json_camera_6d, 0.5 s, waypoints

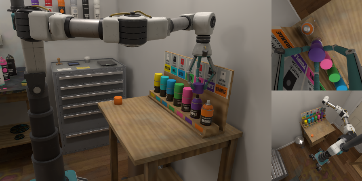R 295 -19 1010, 0 94 33, -80 -20 57, 44, tips 0 -29 198, 24 14 199, -25 14 199. Base. Camera 1364, 1 -94 -33
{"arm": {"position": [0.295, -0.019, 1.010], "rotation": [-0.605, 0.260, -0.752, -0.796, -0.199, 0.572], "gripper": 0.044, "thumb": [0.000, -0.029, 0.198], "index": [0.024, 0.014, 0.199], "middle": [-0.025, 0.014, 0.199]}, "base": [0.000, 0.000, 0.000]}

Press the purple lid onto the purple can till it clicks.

{"arm": {"position": [0.296, 0.018, 1.020], "rotation": [-0.605, 0.260, -0.752, -0.796, -0.199, 0.572], "gripper": 0.029, "thumb": [0.000, -0.014, 0.195], "index": [0.005, 0.002, 0.193], "middle": [-0.005, 0.003, 0.193]}, "base": [0.000, 0.000, 0.000]}
